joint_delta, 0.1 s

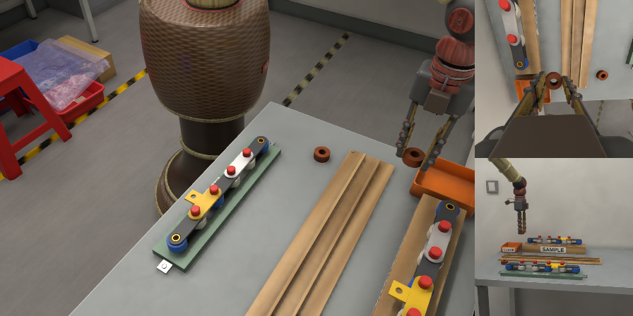R joints 33 38 23 64 0 56 68, 636 -396 934, -1 0 -100, -98 19 1, 36. Torso joints 236. Base. Camera 531 -1027 1481, -27 64 -72, 93 37 -1

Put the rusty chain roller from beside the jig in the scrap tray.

R460527490473504507537490 B500500500
